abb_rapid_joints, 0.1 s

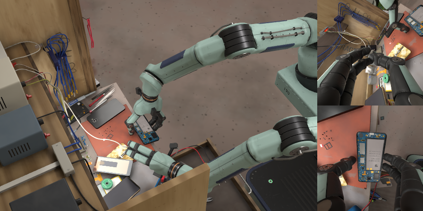R joints -15 67 -55 85 45 44 114, 706 -376 12, 21 0 -98, -98 -1 -21, 74, tips 0 -51 177, 15 45 178, -15 45 178. L joints -18 81 -11 62 100 58 -136, 821 -227 150, 46 -88 -15, -46 -8 -89, 0, tips 0 8 175, 15 -7 177, -15 0 175. Torso joints 533. Camera 1133 664 1650, -26 -54 -80, -88 47 -3
T_ROB_R: MoveAbsJ [-15.0,66.7,-54.6,84.5,45.2,43.6,114.4], vmax, fine, tool0;
T_ROB_R: g_MoveTo 73.9;
T_ROB_R: Set_thumb [0.0,-51.3,176.8];
T_ROB_R: Set_index [15.2,44.9,177.8];
T_ROB_R: Set_middle [-15.2,45.4,177.8];
T_ROB_L: MoveAbsJ [-18.1,80.9,-11.4,62.2,100.2,58.0,-135.7], vmax, fine, tool0;
T_ROB_L: g_MoveTo 0.0;
T_ROB_L: Set_thumb [0.0,8.3,175.3];
T_ROB_L: Set_index [15.2,-6.8,177.1];
T_ROB_L: Set_middle [-15.2,0.2,174.9];
Set_torso [532.7];

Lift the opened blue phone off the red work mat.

T_ROB_R: MoveAbsJ [-14.9,67.0,-54.7,84.3,44.8,44.0,114.6], vmax, fine, tool0;
T_ROB_R: g_MoveTo 56.4;
T_ROB_R: Set_thumb [0.0,-47.0,176.7];
T_ROB_R: Set_index [15.2,39.9,177.8];
T_ROB_R: Set_middle [-15.2,40.4,177.8];
T_ROB_L: MoveAbsJ [-18.1,80.9,-11.5,62.1,100.2,58.0,-135.7], vmax, fine, tool0;
T_ROB_L: Set_thumb [0.0,-16.7,161.4];
T_ROB_L: Set_index [15.2,23.3,159.0];
T_ROB_L: Set_middle [-15.2,17.3,165.2];
